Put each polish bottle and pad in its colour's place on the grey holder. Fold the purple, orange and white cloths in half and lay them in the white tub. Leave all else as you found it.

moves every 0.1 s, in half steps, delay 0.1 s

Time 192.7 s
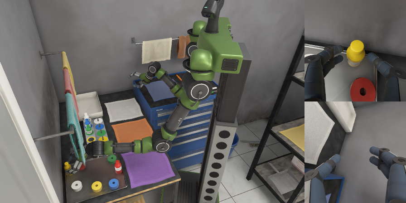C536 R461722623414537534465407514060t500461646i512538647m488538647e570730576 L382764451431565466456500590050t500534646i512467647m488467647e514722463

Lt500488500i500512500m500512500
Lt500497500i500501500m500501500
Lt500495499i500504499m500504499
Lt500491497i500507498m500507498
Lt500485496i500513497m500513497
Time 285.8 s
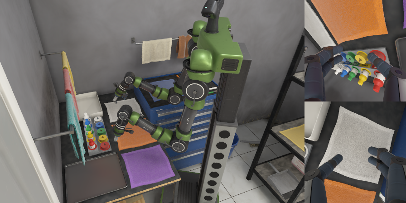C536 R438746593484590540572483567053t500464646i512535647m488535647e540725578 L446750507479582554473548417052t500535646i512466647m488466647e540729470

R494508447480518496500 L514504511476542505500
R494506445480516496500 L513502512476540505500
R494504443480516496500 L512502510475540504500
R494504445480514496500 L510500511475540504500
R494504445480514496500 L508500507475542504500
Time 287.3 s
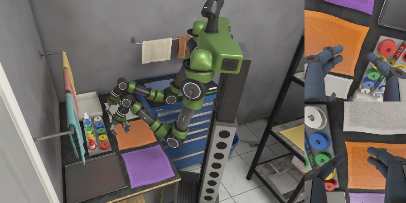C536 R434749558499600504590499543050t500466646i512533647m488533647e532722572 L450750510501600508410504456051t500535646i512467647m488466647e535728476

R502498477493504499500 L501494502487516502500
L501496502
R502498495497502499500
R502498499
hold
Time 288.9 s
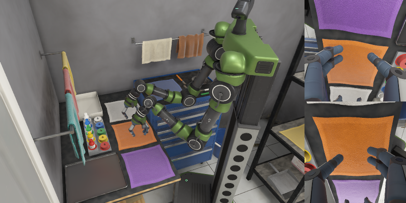C536 R465748549500600500591500540050t500466646i512533647m488533647e559721567 L481748505499600501407500464051t500535646i512467647m488466647e563728472

B494512500
B488524500
B481535500
B475545500
B470552500
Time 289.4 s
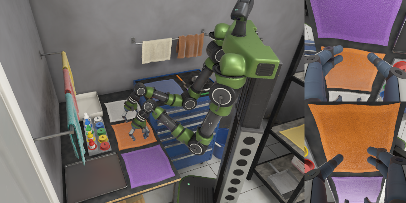C536 R466750539501600500591499540050t500466646i512533647m488533647e563721557 L482750495501600500407501464051t500535646i512467647m488466647e567728463

B467557500
B466559500
B468558500
B470555500
B472550500
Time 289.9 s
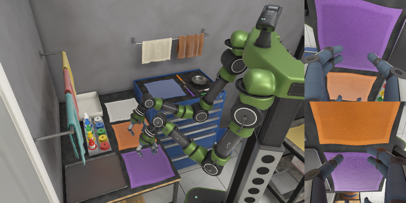C536 R479749506500600500591499540050t500466646i512533647m488533647e575721527 L495749462500600501407501464051t500535646i512467647m488466647e579728432

B476543500
B481534500
B487523500
B493511500
hold
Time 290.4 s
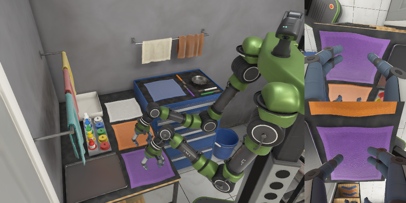C536 R486749486500600501591500540050t500466646i512533647m488533647e583721505 L502749442500600501407500464051t500535646i512467647m488466647e587728411

hold
hold
hold
hold
hold
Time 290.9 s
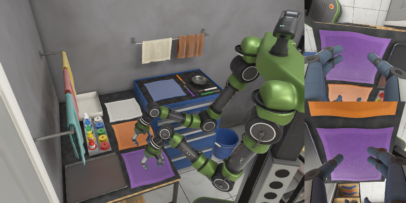C536 R486749487501600500591500540050t500466646i512533647m488533647e583721504 L502749444500600500407500464051t500535646i512467647m488466647e587728410

hold
hold
hold
hold
hold
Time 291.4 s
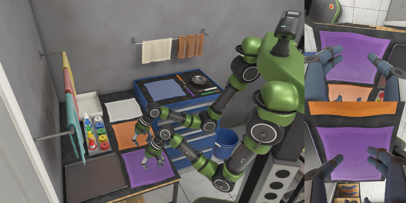C536 R486749487500600500591500540050t500466646i512533647m488533647e583721504 L502749443500600501407500464051t500535646i512467647m488466647e587728410

hold
R503508501 L503508501
R502518504 L502520504
R501534506 L501534506
R501546506 L501546506
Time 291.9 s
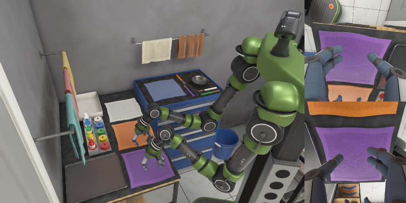C536 R486751487500600500591500540050t500466646i512533647m488533647e584722504 L502751443500600501407500464051t500535646i512467647m488466647e588728410

R502556508 L502556508
R504562507 L502562508
R504560507 L502560508
R503556505 L501556506
R501550506 L502550504
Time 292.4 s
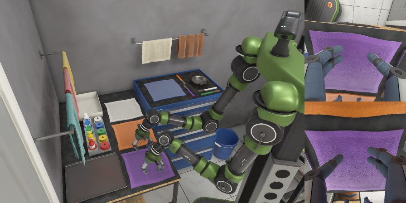C536 R486763488501600500591499540050t500466646i512533647m488533647e586723505 L502763445501600500407501464051t500535646i512467647m488466647e590728409

R502544504 L503546501
R503538501 L502538499
R502530499 L502532499
R502524499 L502522499
R502516499 L502516499
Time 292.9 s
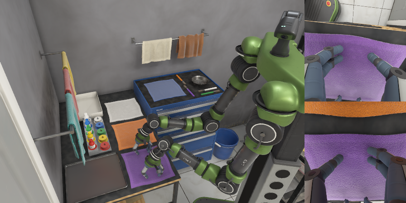C536 R486772489501600500591499540050t500466646i512533647m488533647e588723505 L502772445500600501407501464051t500535646i512467647m488466647e591729408

R503510501 L502508499
L502504499
hold
R502498499
hold
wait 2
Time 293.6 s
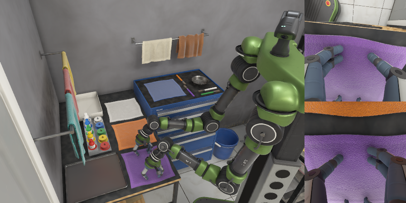C536 R486774489500600500591500540050t500466646i512533647m488533647e588723505 L502774445500600501407500464051t500535646i512467647m488466647e592729407

R502500499 L503500501498502501500
R501502502 L503502501
R501504502501500502500 L503504501
R501504502 L501506502
R502504499 L501506502
R502504499 L501506502
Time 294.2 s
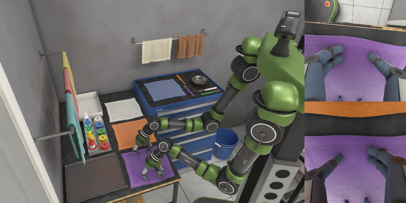C536 R486774489500600500591500540050t500466646i512533647m488533647e588723505 L502775445500600500406500465051t500535646i512467647m488467647e592729407

hold
hold
Rt500501500i500499500m500499500
R502504499t500507499i500495499m500495499 Lt500491498i500506499m500506499
Rt500513497i500490498m500490498 Lt500484496i500512498m500512498
Rt500516496i500487497m500487497 Lt500478494i500517497m500516497
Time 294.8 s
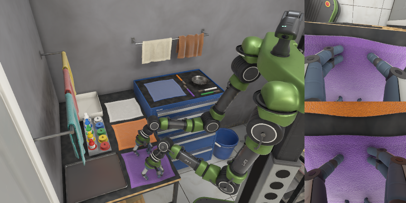C536 R486775489500600501591500541047t500468645i512532647m488532647e588723505 L502775446500600500406500465047t500532645i512468646m488467646e592729408

Rt500515496i500486497m500486497 Lt500481494i500518496m500517496
R500502500t500509498m500490498 Lt500489498i500513498m500513498
Rt500502500i500495500m500495500 Lt500498501i500506500m500506500
Rt500498502i500499501m500498501 Lt500503503i500501501
Rt500497502m500500501 Lt500504502i500499501m500499501
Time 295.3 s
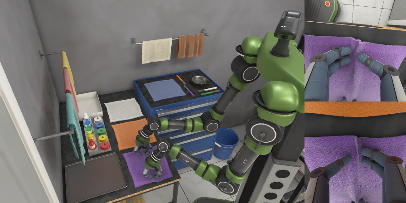C536 R486775489500600500591500540019t500484642i512519644m488520644e588724505 L502775446500600500406500465011t500512641i512484644m488484644e592729408

Rt500494502i500503501m500503501 Lt500508503i500495502m500495502
Rt500491503i500507502m500506502 Lt500512503i500490502m500491502
Rt500490502i500508502m500507502 Lt500513503i500489502m500489502
Rt500491502i500508502m500508502 Lt500511502i500488502m500489502
Rt500492501i500508501m500508501 Lt500509502i500490502m500490502
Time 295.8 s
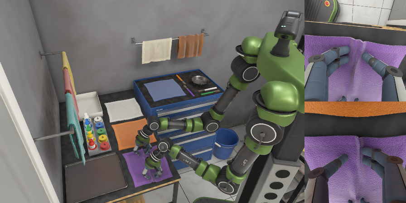C536 R486775489500600500591500540030t500476645i512523646m488522646e588723505 L501775446500600500406500465028t500524645i512479645m488479645e592729408

Rt500494501i500507501m500508501 Lt500508501i500490502m500491502
Rt500495501i500507502m500508502 Lt500506501m500491502
Rt500502499i500499500m500499500 Lt500498500i500500501m500500501
Rt500510498i500493499m500493499 Lt500489498i500506499m500506499
Rt500518495i500486497m500486497 Lt500481494i500513497m500513497
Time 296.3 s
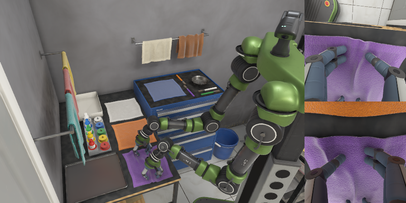C536 R486775489500600500591500540038t500472645i512526646m488526646e588723505 L501775446500600500406500465038t500529646i512474646m488474646e592729408

Rt500520494i500484496m500484496 Lt500477492i500517495m500517495
Rt500512496i500488497m500488497 Lt500487495i500513497m500513497
Rt500503500i500495499m500495499 Lt500497500i500505499m500505499
Rt500498502i500499501m500499501 Lt500503503i500500501m500500501
Rt500497503i500501502m500501502 Lt500504503i500499501m500499501
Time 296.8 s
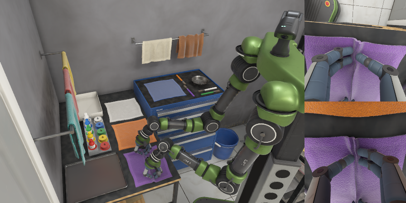C536 R486775489500600500591500540007t500489641i512513644m488513644e588724505 L502775446500600500406500465006t500510640i512487643m488487643e592729408

Rt500493503i500504502m500504502 Lt500507503i500496502m500495502
Rt500490503i500508502m500508502 Lt500511504i500492503m500491503
Rt500489503i500509502m500510502 Lt500511503i500491503m500490503
Rt500490502i500510502m500510502 Lt500510502i500490502m500490502
Rt500492502i500509502m500509502 Lt500508502i500490502m500491502
